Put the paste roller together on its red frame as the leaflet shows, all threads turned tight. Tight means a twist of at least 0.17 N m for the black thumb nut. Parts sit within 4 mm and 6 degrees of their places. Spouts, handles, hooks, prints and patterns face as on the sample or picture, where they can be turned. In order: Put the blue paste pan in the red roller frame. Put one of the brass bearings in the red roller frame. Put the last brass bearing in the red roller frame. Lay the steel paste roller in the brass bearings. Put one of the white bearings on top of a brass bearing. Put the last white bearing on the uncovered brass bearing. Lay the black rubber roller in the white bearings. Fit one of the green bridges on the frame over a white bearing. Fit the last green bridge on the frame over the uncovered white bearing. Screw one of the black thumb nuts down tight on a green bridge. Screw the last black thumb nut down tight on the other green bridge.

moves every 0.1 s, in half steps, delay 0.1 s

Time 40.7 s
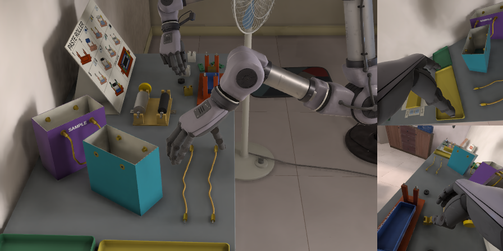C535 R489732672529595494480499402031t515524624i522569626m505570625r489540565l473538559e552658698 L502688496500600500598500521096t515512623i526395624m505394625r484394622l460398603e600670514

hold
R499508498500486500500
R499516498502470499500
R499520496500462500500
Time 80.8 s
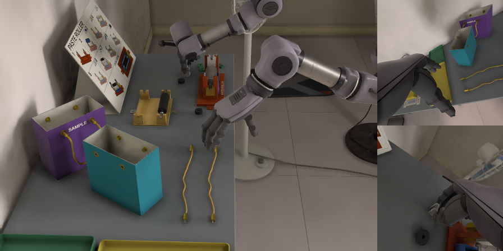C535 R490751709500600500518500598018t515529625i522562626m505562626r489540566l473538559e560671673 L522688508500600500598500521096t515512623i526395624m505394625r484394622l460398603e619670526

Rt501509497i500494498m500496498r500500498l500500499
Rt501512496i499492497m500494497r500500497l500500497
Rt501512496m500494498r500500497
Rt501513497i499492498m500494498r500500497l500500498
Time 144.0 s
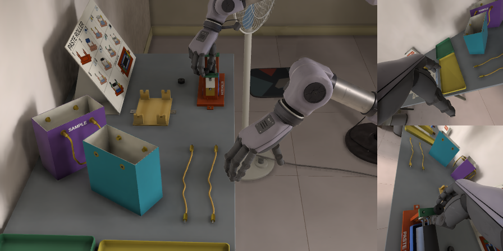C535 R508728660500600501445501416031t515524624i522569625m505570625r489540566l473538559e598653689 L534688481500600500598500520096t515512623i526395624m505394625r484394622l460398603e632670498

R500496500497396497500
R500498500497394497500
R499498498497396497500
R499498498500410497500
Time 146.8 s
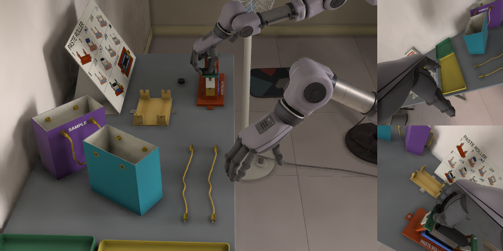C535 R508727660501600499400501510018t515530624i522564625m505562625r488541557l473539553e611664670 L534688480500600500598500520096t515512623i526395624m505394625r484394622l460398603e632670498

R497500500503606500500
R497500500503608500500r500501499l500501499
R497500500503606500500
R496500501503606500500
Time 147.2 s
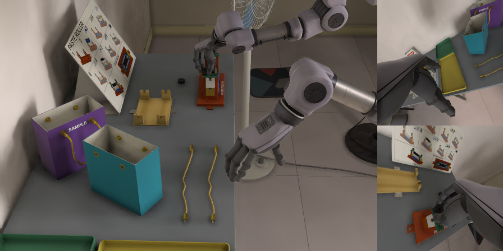C535 R508727660500600499438501578018t515530624i522564625m505562625r488543556l472540551e607673648 L534688480500600500598500521096t515512623i526395624m505394625r484394622l460398603e632670498

R496500501503606497500
R497498500503608497500t503520493m500492497
R498498501502604499500
R498498501502590499500
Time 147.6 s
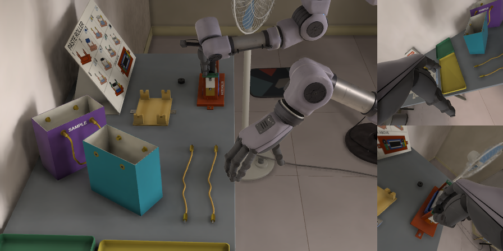C535 R508727660500600499512501599018t514530624i522563625m505562625r488543555l472540551e589675636 L534688480500600500598500521096t515512623i526395624m505394625r484394622l460398603e632670498

R497498503502574499500
R497498503502544499500
hold
hold
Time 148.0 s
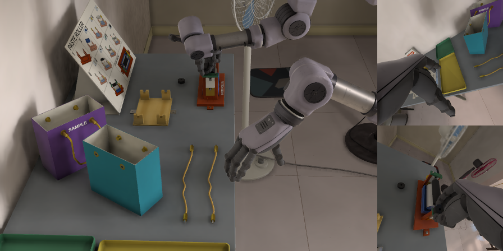C535 R508727660500600500553500585018t514530624i522563625m505562625r488543555l472540551e576673636 L534688480500600500598500520096t515512623i526395624m505394625r484394622l460398603e632670498

Rt503515496i499493498m500493497
R498498501502496499500t501505499i500498499m500498499
R498498501500494500500t500499500i500501500m500501500
R498500501500492500500
R498500501500488500500i500501500m500501500
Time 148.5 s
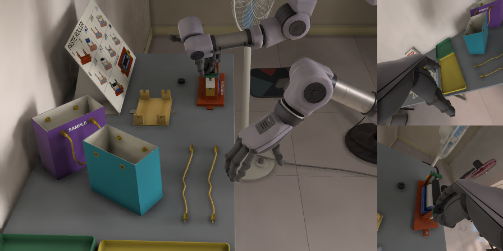C535 R508727660500600500551500586021t514528624i522564625m505563625r488543555l472540551e576673636 L534688480500600500598500520096t515512623i526395624m505394625r484394622l460398603e632670498

R498498501500478500500t500500499m500501500
R498500501500446500500t500498500i500503500m500503500
R500500500500412500500t500496500i500503500m500504500
R502500499500398500500i500502500m500504500
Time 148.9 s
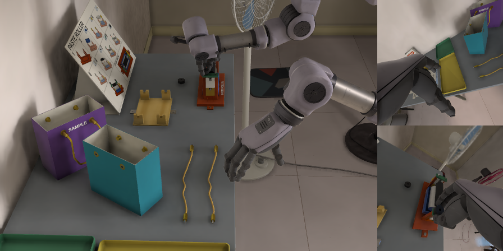C535 R508727660500600500530500595024t514526624i522566625m505565625r488543555l472540551e582674635 L534688480500600500598500520096t515512623i526395624m505394625r484394622l460398603e632670498

R502500499500394500500t500499500r500499502l500499501
R500500500500392500500t501500500i500501500m500502500r500499505l500499504
R503500500498392501500r500498507l501498505
R502500499498394501500t501500501r500498506l500498505
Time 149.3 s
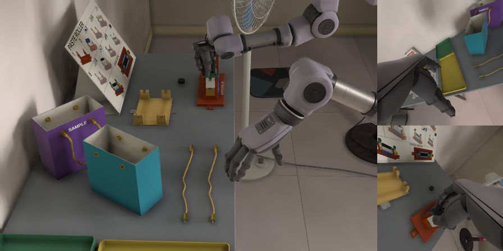C535 R508727660501600501453500588030t514524624i522568625m505569625r488542558l472539552e601674642 L534688480500600500598500520096t515512623i526395624m505394625r484394622l460398603e632670498

R502500499498394501500r500499505l500499504
R500500500498392501500i500501500l500500503
R501500502497394500500r500500502
R501500502497396500500l500500501
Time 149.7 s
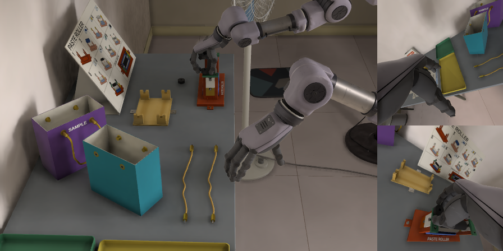C535 R508727660501600501404500528031t515524625i522569625m505570625r489540565l473538558e612668661 L534688480500600500598500520096t515512623i526395624m505394625r484394622l460398603e632670498

R501500502497394500500r500500501
R501498502497394500500
R498498501496392498500
R498498501497392497500
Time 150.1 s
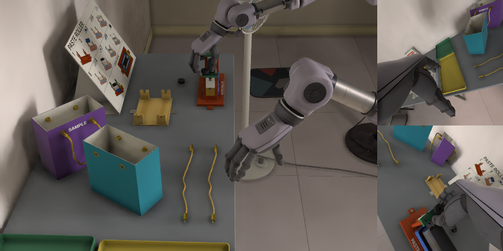C535 R508728660500600502413501451031t515524625i523570625m505570625r489540566l473538559e606657683 L534688480500600500598500520096t515512623i526395624m505394625r484394622l460398603e632670498

R500498500497392497500
R502498499496394498500
R499496498496392498500
R497496500497392497500
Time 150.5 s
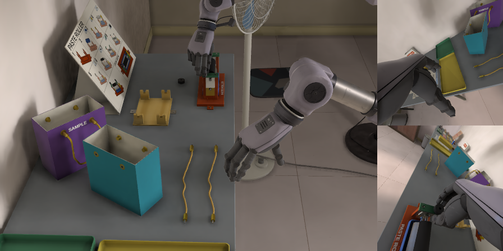C535 R508728660500600502474501403031t515524625i523570625m505570625r489540566l473538559e589654688 L534688480500600500598500521096t515512623i526395624m505394625r484394622l460398603e632670498

R499498498499396496500
R502498499500408497500
R502498499500426497500
R500498500502460496500
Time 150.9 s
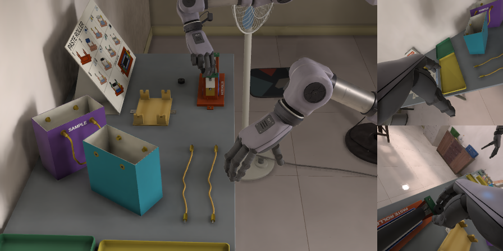C535 R508727660499600500548501412031t515524625i523570625m505570625r489540566l473538559e571660674 L534688480500600500598500521096t515512623i526395624m505394625r484394622l460398603e632670498

R500498500502486496500
hold
R502500499
hold
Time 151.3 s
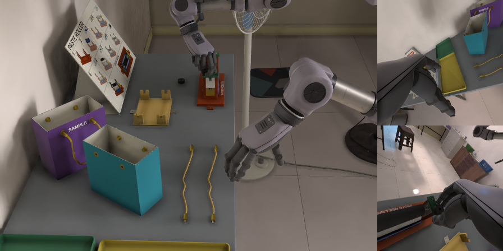C535 R508727660500600500563500423031t515524625i523570625m505570625r489540566l473538559e567662669 L534688480500600500598500520096t515512623i526395624m505394625r484394622l460398603e632670498

hold
R500500500498502501500t500505500i500498501m500496500
Rt500506500i500496501m500495500
R500500500500504500500t500506500i500495500m500495500
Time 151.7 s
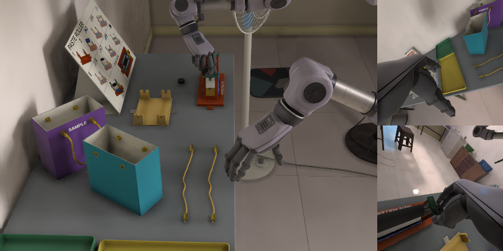C535 R508727660500600500563500422029t515525625i522569625m505569625r489540566l473538559e567662669 L534688480500600500598500520096t515512623i526395624m505394625r484394622l460398603e632670498

R500500500500508500500t500505500i499493500m500495500
R500500500500512500500t500500499i500496500m500495500
R500500500500522500500t500503499i500498499m500499499
R500502500500554500500t502512497i500495498m500496498r500500499l500500499
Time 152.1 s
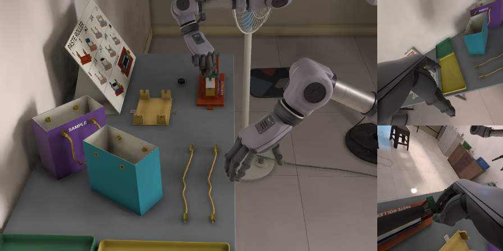C535 R508727660500600500559500419021t514528625i522565626m505564626r489540566l473538559e568661670 L534688480500600500598500520096t515512623i526395624m505394625r484394622l460398603e632670498

R500500500500588500500t502520494i499491497m500493496r500500497l500500497
R501500502498604501500t503524492i499488496m500491496
R502500499498608501500r500500497l500500498
R502500499498606501500t503521493r500500497l500500498
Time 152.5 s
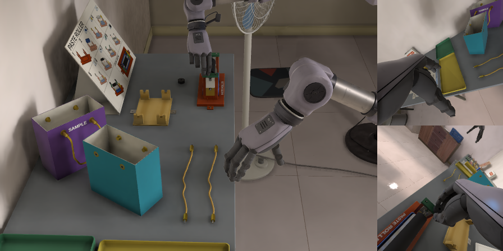C535 R508728660500600501505501400018t514531624i522565626m505563625r489540564l473538557e580657683 L534688480500600500598500520096t515512623i526395624m505394625r484394622l460398603e632670498

R500500497498606501500l500500498
R500500497498606501500r500500497l500500498
R500500497500604503500
R499500498501602502500t504522493r500501497l500501498
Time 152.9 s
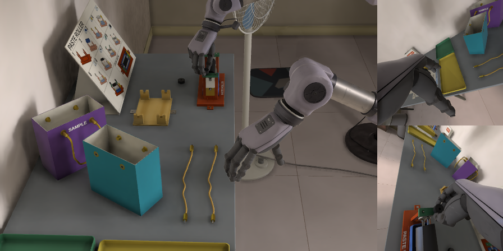C535 R508728660501600500432501427018t514531624i522564625m505563625r489540560l473538554e599653689 L534688480500600500598500520096t515512623i526395624m505394625r484394622l460398603e632670498

R497500497501606502500
R497500497501608502500
R499500498503606503500r500501498l500501498
R499500498504608502500
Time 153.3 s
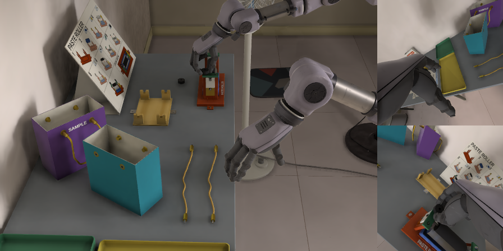C535 R508728660501600499400501496018t514531624i522564625m505563625r488541557l473539553e611663672 L534688480500600500598500520096t515512623i526395624m505394625r484394622l460398603e632670498

R496500498503608500500
R497500500503606500500
R497500500503608500500
R496500501502608499500
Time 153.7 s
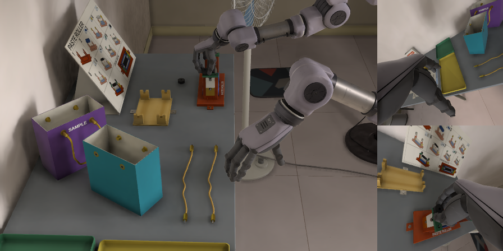C535 R508728660500600499428501569018t514531624i522564625m505562625r488542556l472539551e608672649 L534688480500600500598500521096t515512623i526395624m505394625r484394622l460398603e632670498

R496500501502608499500
R497500500502606499500
R498498501503604497500t505522492m500492497r500501500l500501500
R498498501503594497500
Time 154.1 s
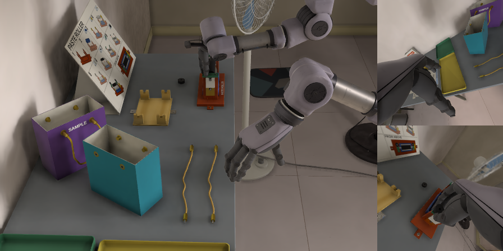C535 R508728660499600499499501600018t513530624i522564625m505562624r488542556l472539551e591675637 L534688480500600500598500521096t515512623i526395624m505394625r484394622l460398603e632670498

R498498501500576497500
R498498501500544497500
hold
hold
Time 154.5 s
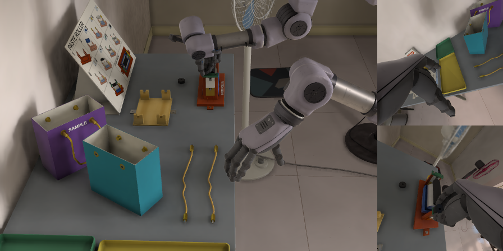C535 R508728660500600500551501586018t514530624i522564625m505563625r488543556l472540551e576673636 L534688480500600500598500520096t515512623i526395624m505394625r484394622l460398603e632670498

hold
Rt503512496i499493498m500495498
R498498501500498500500t500501500i500499500m500499500
R498498501500494500500t500499500i500501500m500501500
R498500501500492500500
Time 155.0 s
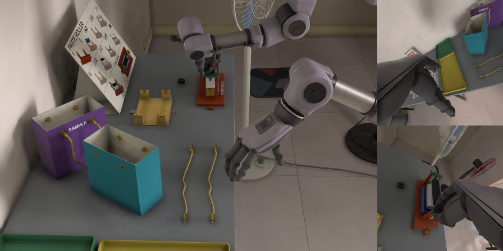C535 R508728660500600500552500585019t514529624i522565625m505563625r488543556l472540551e576673636 L534688480500600500598500520096t515512623i526395624m505394625r484394622l460398603e632670498

R498500501500488500500i500501500m500501500
R498500501500478500500t501500500i500501500m500501500
R500500500500446500500t500496500i500504500m500505500
R500500500500414500500t501495500i500504500m500506500r500498504l500498504
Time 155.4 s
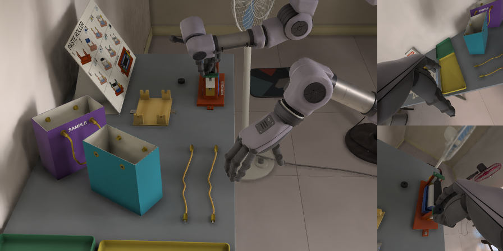C535 R508728660500600500543500590022t514528624i522566625m505564625r488543556l472540551e578673636 L534688480500600500598500520096t515512623i526395624m505394625r484394622l460398603e632670498

R500500500501400502500m500506500r500499505l500499504
R502500499500396503500t501499500m500502500r500499505l500499504
R502500499498394501500r500499505l500499504
R503500500500396500500m500499500r500499505l500499504
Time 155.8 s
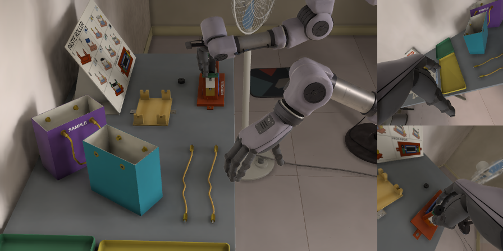C535 R508728660500600500473500596032t515523624i523570625m505571625r488542560l473539555e596675639 L534688480500600500598500520096t515512623i526395624m505394625r484394622l460398603e632670498

R501500502498394501500r500499504l500499503
R503500500498396501500
R502500499498394501500
R502500499498394501500l500500501
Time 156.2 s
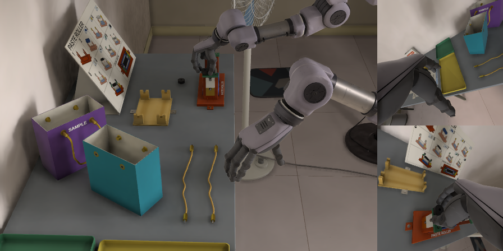C535 R508728660501600501413501549031t515524624i523570625m505570625r489540566l473538559e610670654 L534688480500600500598500520096t515512623i526395624m505394625r484394622l460398603e632670498

R501500502498396501500
R500500503497396500500
R500500503497396500500
R500498500497394500500
